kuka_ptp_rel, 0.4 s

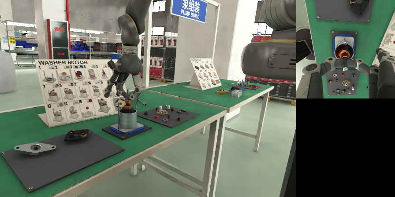R joints -21 42 -25 114 25 34 -17, 560 -3 131, 4 -2 -100, 95 -32 4, 4, tips 0 -16 157, 30 98 176, 0 11 160, -30 94 176. Torso joints 880. Base. Camera 184 688 328, 37 -90 -24, -92 -39 5

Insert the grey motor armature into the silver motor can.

PTP_REL {A1 0.73, A2 1.10, A3 0.89, A4 -0.24, A5 0.95, A6 -1.13, A7 -0.26}
GRIP(0.0)
